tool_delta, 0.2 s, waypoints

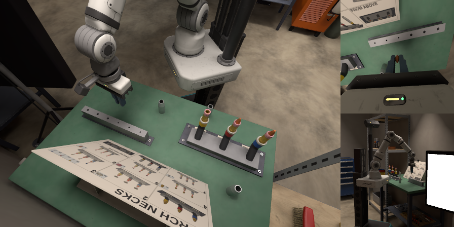R -171 451 336, -1 100 1, -86 -1 51, 11. Base. Camera 609, 1 84 54, 100 -1 0

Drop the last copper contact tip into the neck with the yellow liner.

R480450486501500488489 B500500500
